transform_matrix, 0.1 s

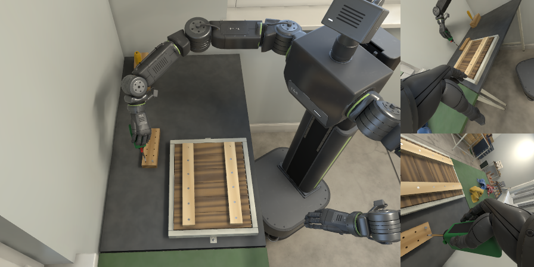R 656 -235 994, 25 -5 -97, 11 99 -3, 35, tips 21 4 104, 20 51 108, 2 51 108, -12 48 103, -27 45 93. L 332 342 1018, 0 0 -100, -50 87 0, 81, tips 13 10 103, 18 -89 104, 3 -90 105, -11 -90 102, -24 -88 86. Base. Camera 808 406 1993, -28 -46 -84, -85 53 0
right matrix: -0.962 0.113 0.250 0.656 0.103 0.993 -0.054 -0.235 -0.255 -0.027 -0.967 0.994; gripper: 0.035; thumb: 0.021 0.004 0.104; index: 0.020 0.051 0.108; middle: 0.002 0.051 0.108; ring: -0.012 0.048 0.103; little: -0.027 0.045 0.093
left matrix: -0.867 -0.499 0.001 0.332 -0.499 0.867 -0.004 0.342 0.001 -0.004 -1.000 1.018; gripper: 0.081; thumb: 0.013 0.010 0.103; index: 0.018 -0.089 0.104; middle: 0.003 -0.090 0.105; ring: -0.011 -0.090 0.102; little: -0.024 -0.088 0.086
base: 0.000 0.000 0.000

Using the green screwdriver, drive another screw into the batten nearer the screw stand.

right matrix: -0.961 0.113 0.251 0.645 0.102 0.993 -0.055 -0.232 -0.255 -0.027 -0.967 1.031; gripper: 0.020; thumb: 0.016 0.021 0.102; index: 0.018 0.040 0.104; middle: 0.003 0.046 0.106; ring: -0.010 0.038 0.099; little: -0.022 0.044 0.092
left matrix: -0.867 -0.499 0.001 0.332 -0.499 0.867 -0.005 0.342 0.001 -0.005 -1.000 1.018
